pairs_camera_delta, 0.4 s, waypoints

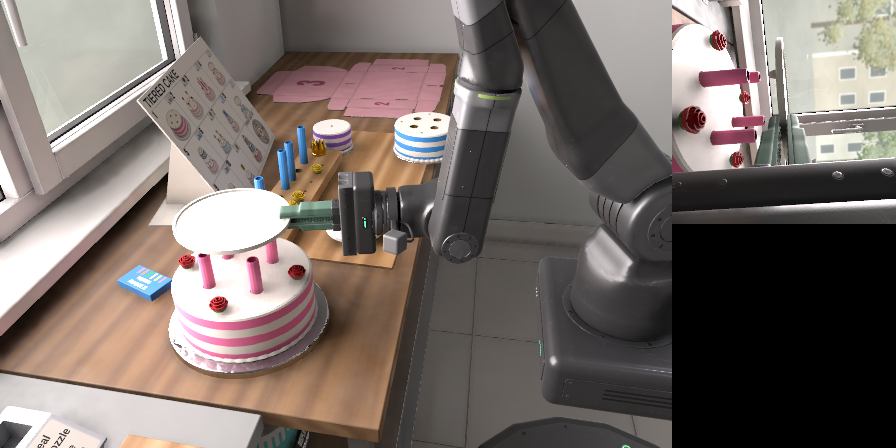R -66 -10 823, -100 5 4, -6 -84 -54, 6. Base. Camera 612, -6 -84 -53

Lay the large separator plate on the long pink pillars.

position x=+0 y=+12 z=+6 rotation rx=+0.0 ry=-0.2 rz=+0.1 grip=-6 | base forward=+0 left=+0 turn_left=+0.0
